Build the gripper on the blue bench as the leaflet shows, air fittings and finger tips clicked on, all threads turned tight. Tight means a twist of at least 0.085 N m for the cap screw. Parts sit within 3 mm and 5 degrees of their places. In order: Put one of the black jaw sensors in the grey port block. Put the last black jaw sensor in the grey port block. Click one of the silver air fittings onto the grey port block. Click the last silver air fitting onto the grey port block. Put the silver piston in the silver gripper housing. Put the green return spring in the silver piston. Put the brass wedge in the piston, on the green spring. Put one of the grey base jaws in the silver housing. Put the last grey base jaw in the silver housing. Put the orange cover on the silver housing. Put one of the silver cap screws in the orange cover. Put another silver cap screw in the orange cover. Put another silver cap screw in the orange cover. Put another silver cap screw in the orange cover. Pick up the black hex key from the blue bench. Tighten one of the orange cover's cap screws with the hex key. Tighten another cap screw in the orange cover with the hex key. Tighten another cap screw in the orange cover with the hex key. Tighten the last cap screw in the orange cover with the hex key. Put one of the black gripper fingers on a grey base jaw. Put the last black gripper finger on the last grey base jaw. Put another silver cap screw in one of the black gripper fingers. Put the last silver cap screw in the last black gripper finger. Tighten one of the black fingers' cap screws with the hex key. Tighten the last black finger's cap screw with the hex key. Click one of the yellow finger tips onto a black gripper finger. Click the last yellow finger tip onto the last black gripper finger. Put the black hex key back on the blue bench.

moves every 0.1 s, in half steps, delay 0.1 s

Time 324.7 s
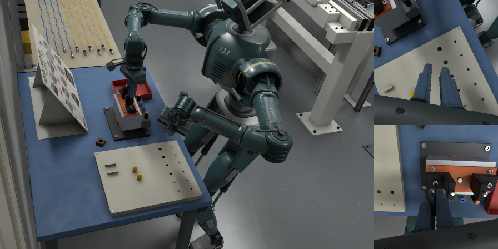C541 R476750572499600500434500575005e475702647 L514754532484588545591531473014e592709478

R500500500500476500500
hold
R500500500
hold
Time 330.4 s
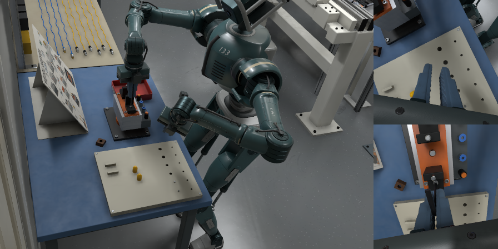C541 R476750571499600500585501553005e475701647 L514754532484588545591531473014e592709478

R500500500500386500500
R499500503500384500500
R498500501500384500500
R500500500500386500500
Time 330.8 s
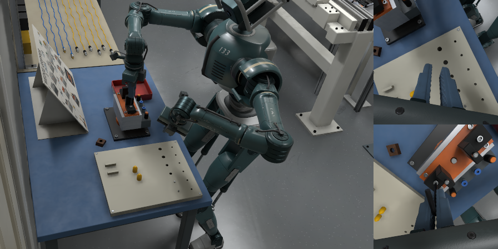C541 R476750572499600500514500599005e475702647 L514754532484588545591531473014e592709478

R502500499500388500500
R500500500500386500500
R500500500500392500500
R500500500500434500500
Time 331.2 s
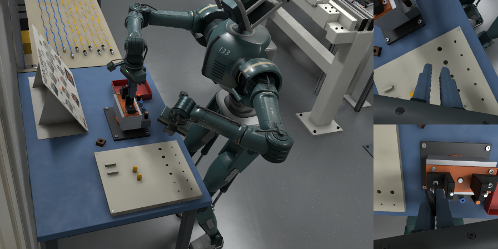C541 R476750572499600500433500574005e475704647 L514754532484588545591531473014e592709478

R500500500500478500500
hold
hold
R499504498
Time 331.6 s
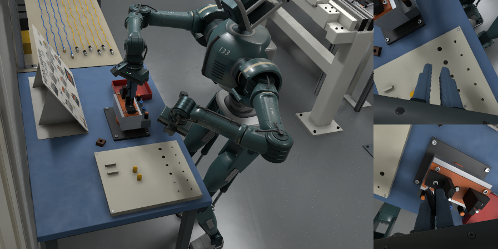C541 R476750572499600500414500551005e475704647 L514754532484588545591531473014e592709478

R499508498
R500512500
R500514500500508500500
R498510501500548500500e500496500
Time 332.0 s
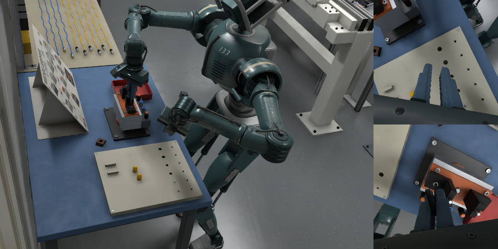C541 R476751572499600500415500552005e475705647 L514754532484588545591531473014e592709478

R498510501500594500500
R500504500500614500500
R500504500500618500500
R500504500500618500500
